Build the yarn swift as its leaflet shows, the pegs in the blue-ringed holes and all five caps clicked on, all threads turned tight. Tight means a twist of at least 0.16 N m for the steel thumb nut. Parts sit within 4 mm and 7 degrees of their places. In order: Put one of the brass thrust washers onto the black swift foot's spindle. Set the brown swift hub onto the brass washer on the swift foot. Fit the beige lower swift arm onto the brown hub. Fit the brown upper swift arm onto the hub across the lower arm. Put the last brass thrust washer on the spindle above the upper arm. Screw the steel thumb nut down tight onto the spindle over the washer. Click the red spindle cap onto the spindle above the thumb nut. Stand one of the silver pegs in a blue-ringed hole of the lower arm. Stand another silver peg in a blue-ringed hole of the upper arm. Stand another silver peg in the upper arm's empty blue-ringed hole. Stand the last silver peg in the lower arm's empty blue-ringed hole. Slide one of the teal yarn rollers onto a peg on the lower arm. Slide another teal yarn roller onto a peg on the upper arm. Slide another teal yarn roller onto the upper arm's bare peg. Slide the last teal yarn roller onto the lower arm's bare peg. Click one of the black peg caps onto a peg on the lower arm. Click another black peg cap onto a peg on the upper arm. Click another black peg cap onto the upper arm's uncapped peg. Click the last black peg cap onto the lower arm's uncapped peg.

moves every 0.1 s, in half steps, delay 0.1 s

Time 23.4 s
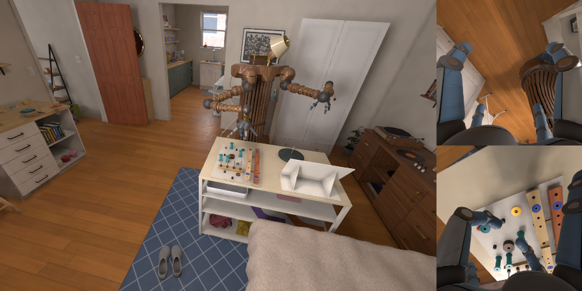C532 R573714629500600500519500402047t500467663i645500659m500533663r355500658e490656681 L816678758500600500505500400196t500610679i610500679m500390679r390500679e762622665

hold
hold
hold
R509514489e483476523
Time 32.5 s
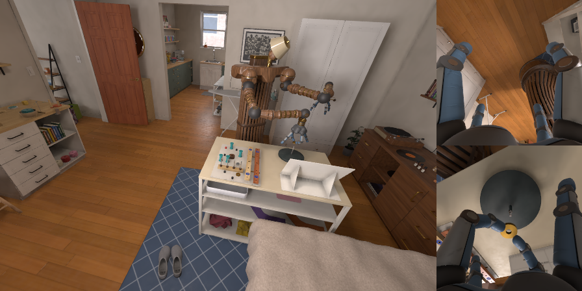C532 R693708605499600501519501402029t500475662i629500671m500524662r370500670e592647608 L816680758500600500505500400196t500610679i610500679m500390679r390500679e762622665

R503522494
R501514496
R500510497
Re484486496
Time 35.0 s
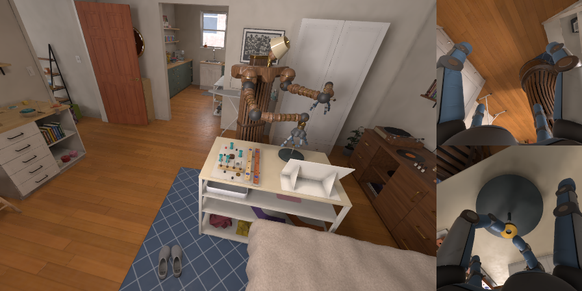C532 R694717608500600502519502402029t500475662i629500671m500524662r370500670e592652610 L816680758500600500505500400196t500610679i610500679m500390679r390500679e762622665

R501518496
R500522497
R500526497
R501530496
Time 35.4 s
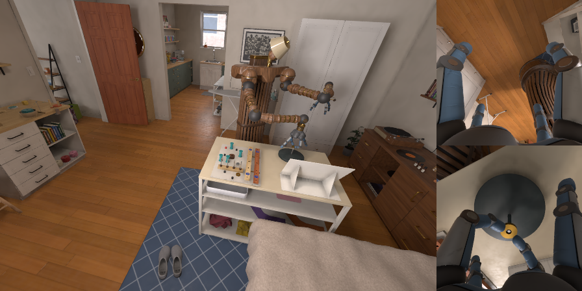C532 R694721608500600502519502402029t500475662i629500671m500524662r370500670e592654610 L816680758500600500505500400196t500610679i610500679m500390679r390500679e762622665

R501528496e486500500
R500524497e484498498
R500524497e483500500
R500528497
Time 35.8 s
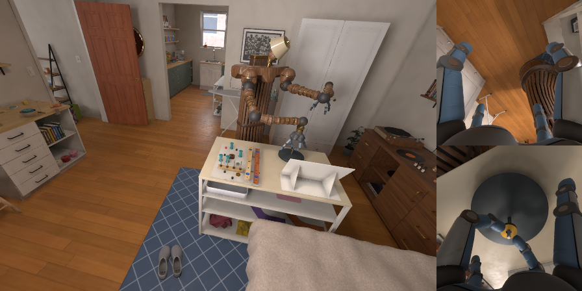C532 R694726608500600502519502402029t500475662i629500671m500524662r370500670e592656611 L816680758500600500505500400196t500610679i610500679m500390679r390500679e762623665

R500536497
R500544497
R501542496m499493496r501500501
R501534496
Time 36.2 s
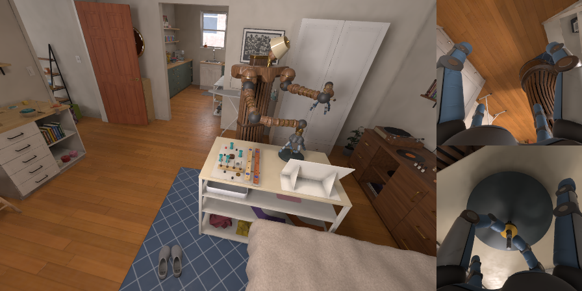C532 R694734608500600502519502402029t500476662i629500671m500524662r370500670e593660613 L816680758500600500505500400196t500610679i610500679m500390679r390500679e762622665

R501528499
R500522497e482498498
R500516497e483494497
R500512497e483494497
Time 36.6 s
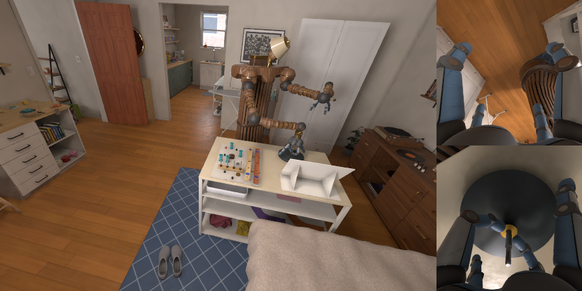C532 R694739608500600502519502402029t500476662i629500671m500524662r373500672e593662613 L816680758500600500505500400196t500610679i610500679m500390679r390500679e762622665

R501508496
R501506496
hold
hold
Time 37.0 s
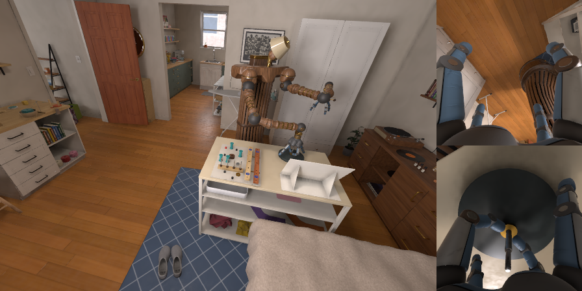C532 R694740608500600502519502402029t500476662i629500671m500524662r373500672e593662613 L816680758500600500505500400196t500610679i610500679m500390679r390500679e762622665

R500504497t500503498m500494497r499500499
Rt500501499m500498499
Rt500499500m500501500r499500500
Rt500498500m500502500
R501502496t500497500m500503500
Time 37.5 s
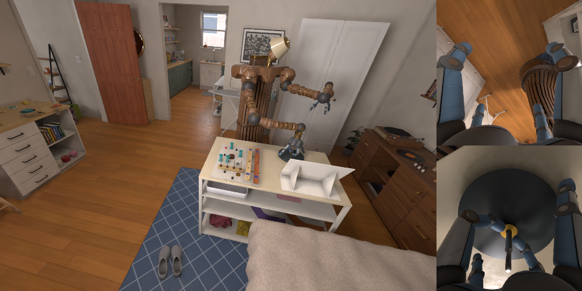C532 R694740608500600502519502402029t500475662i629500671m500524662r374500673e593662613 L816680758500600500505500400196t500610679i610500679m500390679r390500679e762622665

R501498496t500494500i507500495m500507500r491500494
R500490497t500493500i511500491m500508501r486500490
R500484497i510500492r489500492
R501482496i509500493r493500494
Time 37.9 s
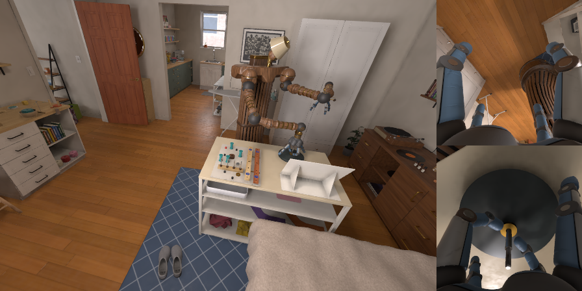C532 R694738608500600502519502402044t500468662i635500667m500531662r363500666e593661613 L816680758500600500505500400196t500610679i610500679m500390679r390500679e762622665

R500482497i508500493r495500495
R500486497i509500493r495500496
R500492497i505500496r497500497
R501498499i505500496r496500497
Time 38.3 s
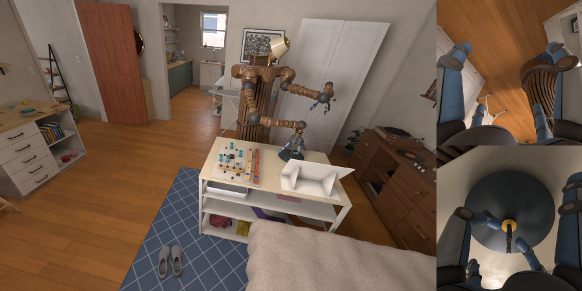C532 R694734608500600502519502402047t500467662i642500661m500533663r360500663e592660612 L816680758500600500505500400196t500610679i610500679m500390679r390500679e762622665

Ri503500497r495500496
Rr495500496
R501504496i502500498r495500496
Rt500500501m500501501r497500497
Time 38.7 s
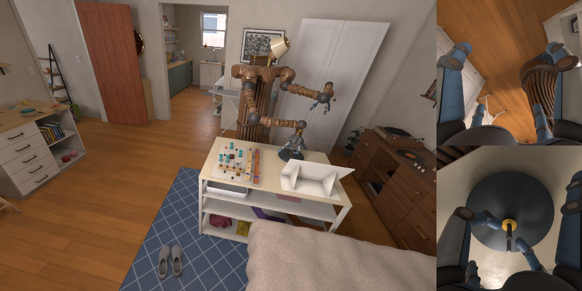C532 R694733608500600502519502402047t500467662i643500660m500533663r357500660e592659612 L816680758500600500505500400196t500610679i610500679m500390679r390500679e762622665

Rt500491507i499500500m500510507r503500502
Rt500469516i487500509m500533517r514500510
Rt500445517i477500514m500558517r525500514
Rt500440508i479500512m500558508r524500512
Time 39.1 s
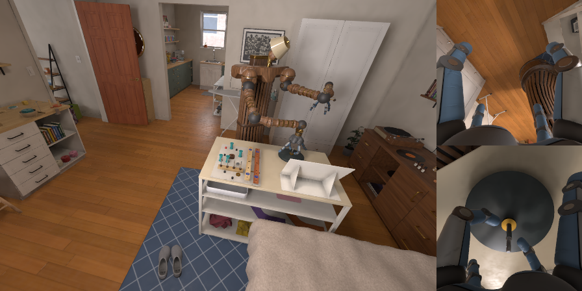C532 R694733608500600502519502402091t500445676i632500669m500555677r369500670e592659612 L816680758500600500505500400196t500610679i610500679m500390679r390500679e762622665

Rt500461500i481500508m500540499r518500507
Rt500479496m500522496
Rt500492498r503500501
Rt500495499i498500500
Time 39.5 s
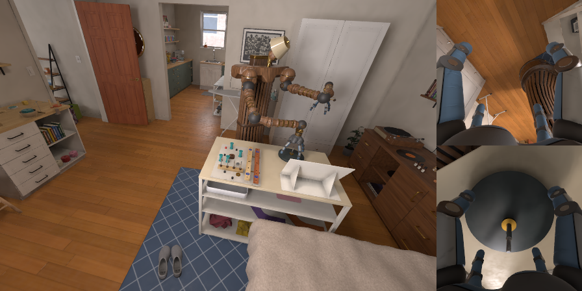C532 R694733608500600502519502402195t500393679i611500679m500607679r390500679e592659612 L816680758500600500505500400196t500610679i610500679m500390679r390500679e762622665

Rt500499500
R500500497t500507500i497500500m500497500r503500500
R500486497t500513500i492500500m500491500r509500500
R501468496t500511500i489500500m500488500r512500500e483472489
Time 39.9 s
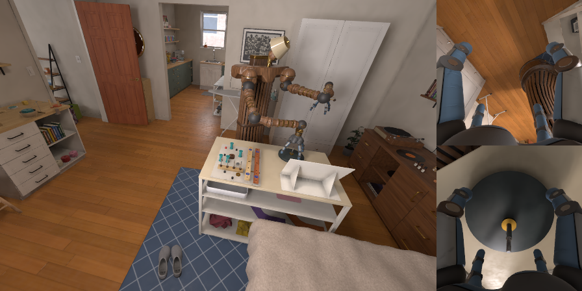C532 R694733608500600502519502402193t500395679i607500679m500607679r392500679e592659612 L816680758500600500505500400196t500610679i610500679m500390679r390500679e762622665

R501444496t500508500i489500500m500489500r511500500e483460486
R497426494t500505500i490500500m500489500r511500500e482454484
R486414494501498499500t500505500i490500500m500489500r511500500e470450484
R468412493500496500500t500505500i490500500m500489500r511500500e456448484
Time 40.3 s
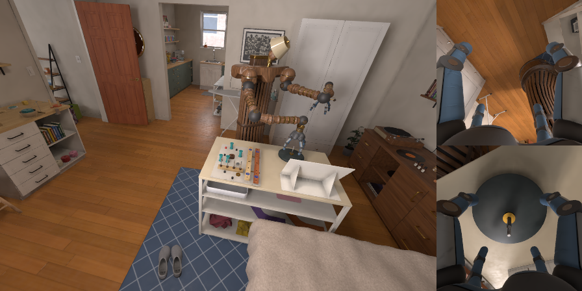C532 R693718608500600501520501402166t500406679i593500679m500592679r408500679e590651609 L816680758500600500505500400196t500610679i610500679m500390679r390500679e762622665

R442424490501492501500t500506500i490500500m500489500r511500500e435454488
R419444487501486501500t500507500i489500500m500489500r511500500e414462495
R404464485501480501500t500508500i489500500m500489500r511500500e397472504
R397482487503476500500t500508500i489500500m500489500r511500500e391482512
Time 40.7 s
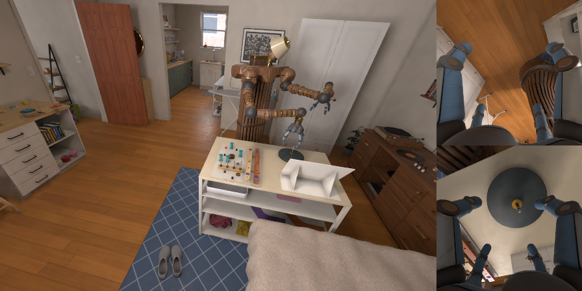C532 R679702606500600501528500404144t500415679i580500679m500578679r422500679e575644608 L816680758500600500505500400196t500610679i610500679m500390679r390500679e762622665

R394496484501472501500t500509500i489500500m500488500r512500500e384486519
R394504484501468501500t500509500i489500500m500488500r512500500e387482525
R393510485501466501500t500509500i488500500m500488500r512500500
R393514485501464501500t500509500i488500500m500488500r512500500
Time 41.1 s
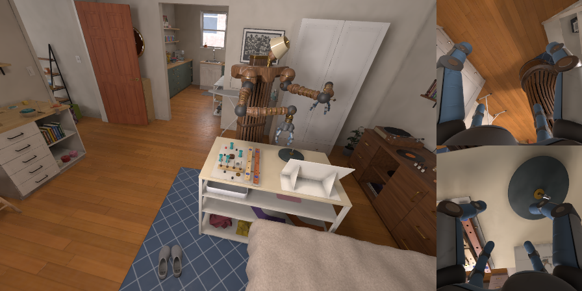C532 R656701604501600501548500413118t500426679i566500679m500564679r436500679e552643614 L816679758500600500505500400196t500610679i610500679m500390679r390500679e762622665

R395518485501464501500t500511500i488500500m500488500r512500500
R395518485501466501500t500512500i487500500m500487500r513500500e391484552
R395518485501466501500t500512500i488500500m500494500r506500500e391480557
R395518485501466501500t500513500i494500500m500494500r506500500e394482563
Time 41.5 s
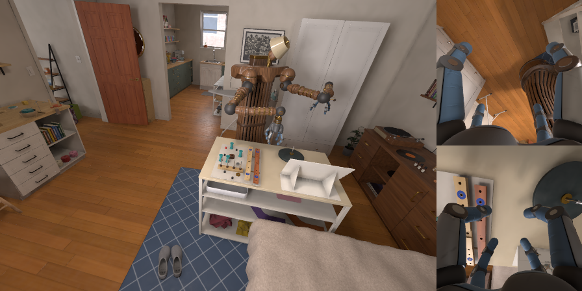C532 R632704601500600501570500429089t500440679i551500679m500549679r451500679e532643623 L816679758500600500505500400196t500610679i610500679m500390679r390500679e762622665

R395518485501466501500t500513500i496500500e395484570
R397518487500466500500t500503499i493500498m500493498r507500498e401482576
R398518485499468501500t500508497i484500495m500485495r515500495e405482580
R401518485500468503500t500503499i497500499m500498499r503500499e410480580
